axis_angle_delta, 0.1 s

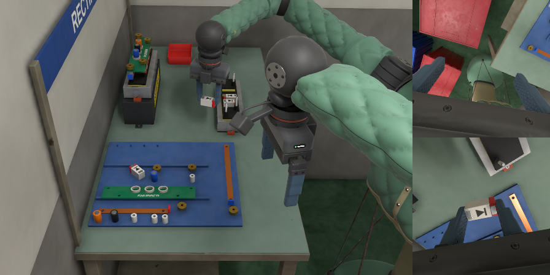R 595 -398 143, 1 1 -100, -87 49 -1, 45. L 606 208 368, 0 0 -100, 0 -100 0, 110. Base. Camera 853 728 876, -17 -77 -61, -98 21 2

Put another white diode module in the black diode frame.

right position: -3.8 -5.2 -0.1; rotation: -0.05 0.09 0.99 6.0; gripper: 3.5
left position: 0.0 0.0 0.0
base: 0.0 0.0 0.0
